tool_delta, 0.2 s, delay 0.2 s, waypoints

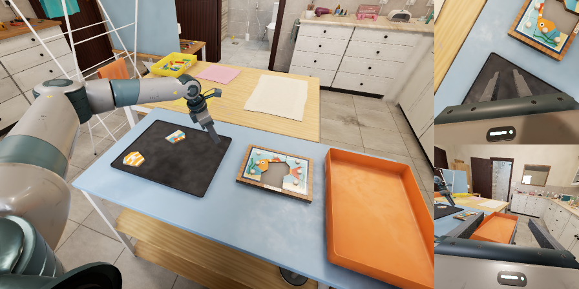R 530 365 -22, 8 7 99, 100 3 -8, 128. L -8 557 650, 34 93 11, 29 0 -96, 38. Base. Head 26 43. Camera 637, 0 68 73, 100 0 0

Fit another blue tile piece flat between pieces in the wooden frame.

R500501500 L408414466500499498500 B499501500 E499500
